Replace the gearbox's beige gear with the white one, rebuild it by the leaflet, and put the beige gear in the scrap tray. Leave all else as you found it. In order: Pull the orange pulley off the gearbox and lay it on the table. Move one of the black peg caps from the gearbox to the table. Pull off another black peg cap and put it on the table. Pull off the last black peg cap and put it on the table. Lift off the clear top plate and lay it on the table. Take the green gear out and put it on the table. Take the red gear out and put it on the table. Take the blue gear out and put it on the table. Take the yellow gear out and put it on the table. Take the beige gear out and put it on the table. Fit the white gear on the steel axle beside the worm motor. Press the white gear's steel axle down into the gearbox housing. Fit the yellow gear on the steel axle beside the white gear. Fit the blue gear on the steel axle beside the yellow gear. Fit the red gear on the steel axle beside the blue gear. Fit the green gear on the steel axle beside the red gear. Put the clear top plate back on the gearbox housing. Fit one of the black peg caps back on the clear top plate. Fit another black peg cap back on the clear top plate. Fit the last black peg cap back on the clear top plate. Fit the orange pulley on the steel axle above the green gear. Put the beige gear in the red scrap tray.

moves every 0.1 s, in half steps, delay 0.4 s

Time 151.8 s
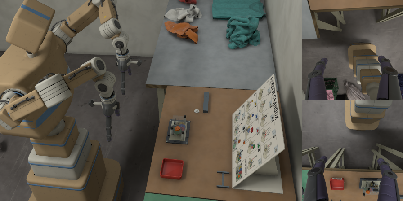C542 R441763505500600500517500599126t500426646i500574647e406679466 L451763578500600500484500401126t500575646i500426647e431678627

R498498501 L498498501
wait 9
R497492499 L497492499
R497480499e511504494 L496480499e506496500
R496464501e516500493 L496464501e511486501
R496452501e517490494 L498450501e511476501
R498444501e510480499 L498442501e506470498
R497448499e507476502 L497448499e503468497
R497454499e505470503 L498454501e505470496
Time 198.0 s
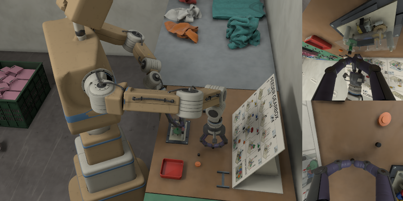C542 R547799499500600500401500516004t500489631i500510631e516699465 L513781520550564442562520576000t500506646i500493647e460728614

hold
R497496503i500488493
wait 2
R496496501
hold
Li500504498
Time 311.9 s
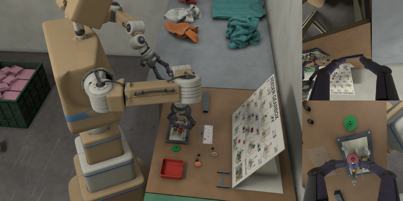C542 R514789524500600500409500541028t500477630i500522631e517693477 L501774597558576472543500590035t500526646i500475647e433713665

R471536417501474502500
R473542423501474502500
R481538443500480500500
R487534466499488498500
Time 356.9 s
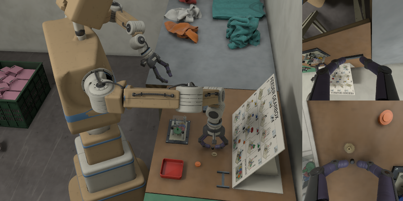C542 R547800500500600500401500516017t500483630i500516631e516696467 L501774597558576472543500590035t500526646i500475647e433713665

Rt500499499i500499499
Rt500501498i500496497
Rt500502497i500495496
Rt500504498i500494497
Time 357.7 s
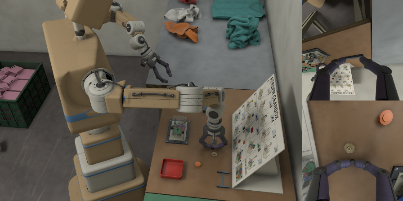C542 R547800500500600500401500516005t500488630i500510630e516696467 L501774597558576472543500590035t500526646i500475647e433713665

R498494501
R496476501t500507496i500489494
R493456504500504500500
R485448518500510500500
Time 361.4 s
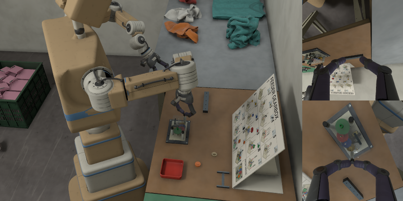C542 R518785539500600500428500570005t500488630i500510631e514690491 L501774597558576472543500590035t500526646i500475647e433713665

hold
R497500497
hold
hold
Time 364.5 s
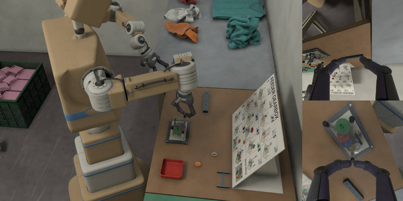C542 R519785539500600500428500570004t500489630i500510630e514691491 L501774597558576472543500590035t500526646i500475647e433713665

R497506499t500501499i500496498
R499508498
R499508496t500502499i500496498
R499510496t500505497i500491495
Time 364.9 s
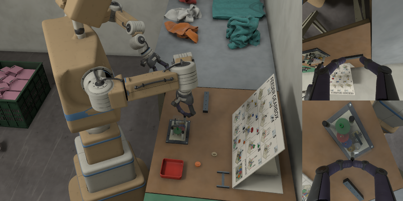C542 R519786539500600500428500570000t500493630i500506631e514691491 L501774597558576472543500590035t500526646i500475647e433713665

R497512497t500509495i500486491
R499514496i500485491
R499516496
R498520494
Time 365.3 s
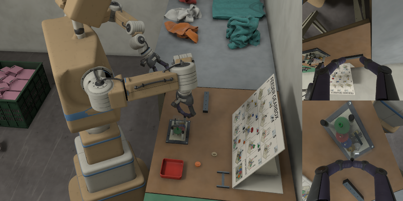C542 R519787539500600501428500570000t500492629i500505630e514692492 L501774597558576472543500590035t500526646i500475647e433713665

R499498498
R499498496
Ri500486493
R496500495
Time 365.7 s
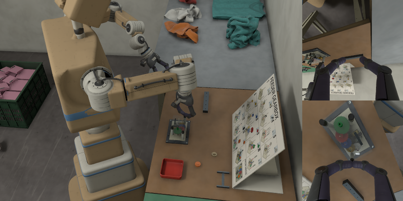C542 R519787540500600501428500570000t500493628i500505628e514692492 L501774597558576472543500590035t500526646i500475647e433713665

hold
hold
R497484490500498500500
R497468484498496501500t500506497i500490494
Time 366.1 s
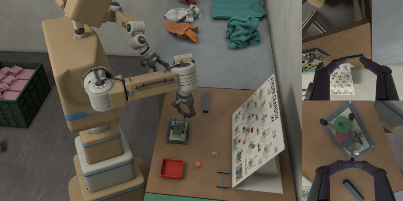C542 R519787540500600500428500570000t500493628i500504629e514692492 L501774597558576472543500590035t500526646i500475647e433713665

R501468470500492500500t500497500i500502499
R505482450500488500500t500490502i500512501
R511498418500480500500t500489502i500513501
R516510394500474500500t500492500
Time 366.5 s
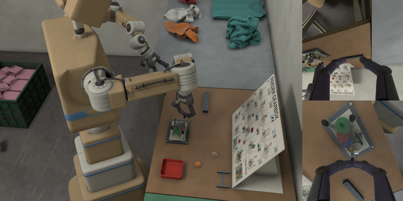C542 R519786539500600500428500569000t500493629i500504629e514692491 L501774598558576472543500590035t500526646i500475647e433713665

R519518378500466500500
R518520374500462500500e499498393
R518520374500460500500i500501500e488496399
R518520374500462500500t500500501
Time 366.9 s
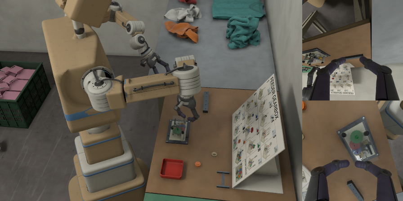C542 R520783527500600500421500561014t500483631i500514630e516688482 L501774598558576472543500590035t500526646i500475647e433713665

R516518383497466499500
R515518392497470499500
R512518414500478500500e477520436
R509522436500484500500
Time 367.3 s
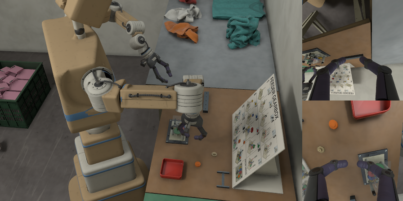C542 R524788501500600501407500538020t500481629i500518631e515688459 L501774597558576472543500590035t500526646i500475647e433713665

R503524465497490499500
R501522485497494499500
R499512496
hold
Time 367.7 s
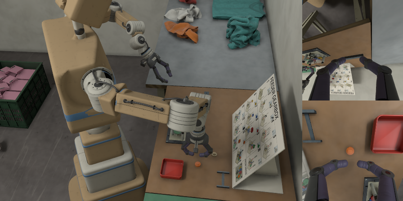C542 R528792481500600501402500520020t500481630i500518631e510690442 L501774597558576472543500590035t500526646i500475647e433713665

hold
hold
hold
hold
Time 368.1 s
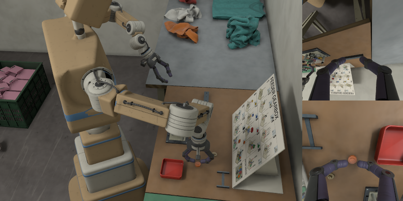C542 R528796478500600500401500516020t500481630i500518631e509693439 L501774597558576472543500590035t500526646i500475647e433713665

hold
R497498505
hold
hold
R498496501
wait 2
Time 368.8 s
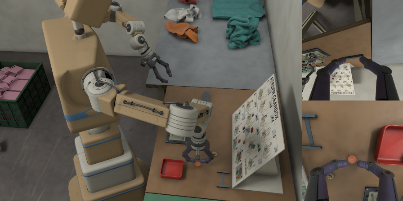C542 R528796478500600500401500516020t500481630i500518631e509693440 L501774597558576472543500590035t500526646i500475647e433713665

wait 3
R498506501
R498514501
R498516501
R498512501502500499500
hold
hold
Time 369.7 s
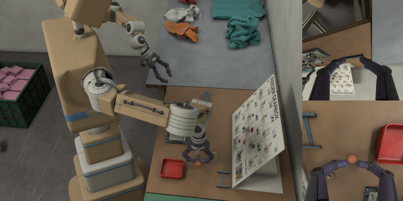C542 R528797478500600500401500516020t500481630i500518631e509693440 L501774597558576472543500590035t500526646i500475647e433713665

hold
Rt500505500i500495500
hold
Rt500505500i500495500
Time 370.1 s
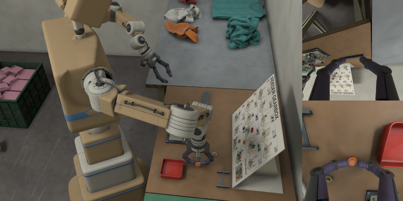C542 R528800478500600500401500516020t500481630i500518631e509695440 L501774597558576472543500590035t500526646i500475647e433713665

Rt500501498i500497498
Rt500504496i500492495
Rt500507495i500487492
Rt500508495
Rt500509495i500487493
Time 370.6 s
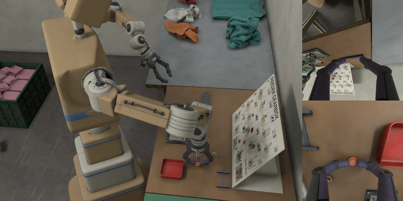C542 R528799478500600500401500516016t500484631i500516632e509695440 L501774597558576472543500590035t500526646i500475647e433713665

hold
hold
R498476501
R496456506
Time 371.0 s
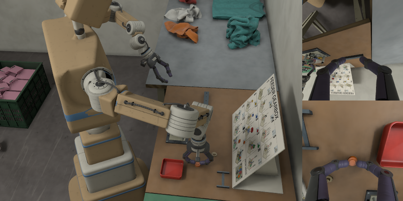C542 R528800478500600500401500516016t500483630i500516631e509695440 L501774597558576472543500590035t500526646i500475647e433713665

R490446520
R479452538
R465458568
R455462595
R446464610e530482593
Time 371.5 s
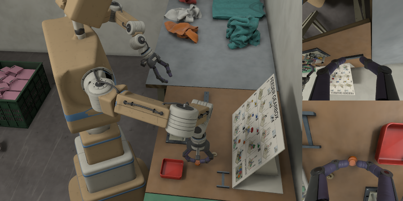C542 R528796479500600500401500516016t500483631i500516631e509693439 L501774597558576472543500590035t500526646i500475647e433713665

R443462615e527482603
R448464605e518480601
R454472591
R465486568501500502500
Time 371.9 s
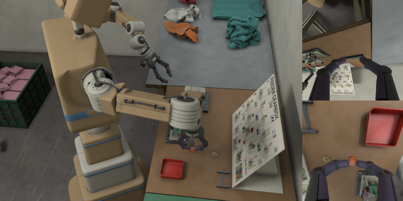C542 R522787491501600500401501516016t500483631i500516631e512689446 L501774597558576472543500590035t500526646i500475647e433713665

R474500549
R485512526
R493520511
R498514501
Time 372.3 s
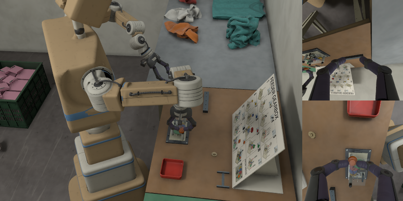C542 R512781513501600500401501516016t500483631i500516631e516685466 L501774597558576472543500590035t500526646i500475647e433713665

hold
hold
R497498499
hold
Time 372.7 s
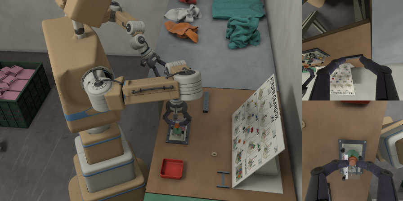C542 R509783520500600500401500516016t500483631i500516631e516687474 L501774597558576472543500590035t500526646i500475647e433713665

hold
hold
hold
R499498496
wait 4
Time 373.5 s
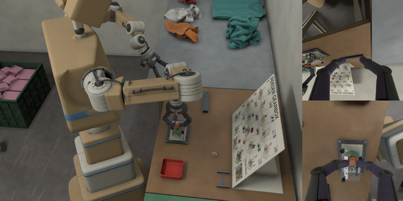C542 R509784520500600500401500516016t500483631i500516631e517688474 L501774597558576472543500590035t500526646i500475647e433713665

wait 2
R499500498
R499502498
R499504498
R499504498
R499506498
R497506499
hold
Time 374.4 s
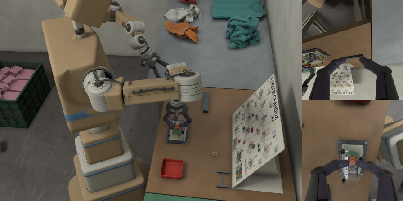C542 R509784520500600500401500516016t500483631i500516631e517689474 L501774597558576472543500590035t500526646i500475647e433713665

R497498499
hold
R499496498
hold
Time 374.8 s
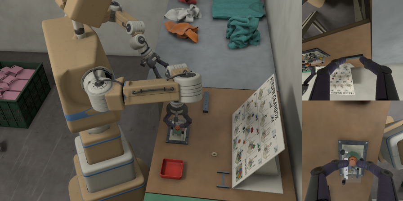C542 R509785520500600500401500516016t500483631i500516631e517689474 L501774597558576472543500590035t500526646i500475647e433713665

hold
hold
hold
R497500499
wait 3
Rt500505497i500492496
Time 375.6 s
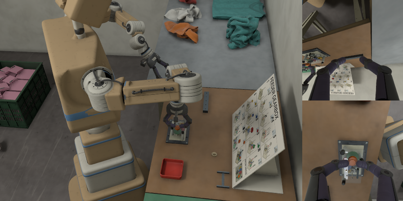C542 R509785520500600500401500516016t500483631i500516631e517689474 L501774597558576472543500590035t500526646i500475647e433713665

Rt500501500i500499500
Rt500498500i500502500
Rt500496500i500504500
hold
Rt500498500
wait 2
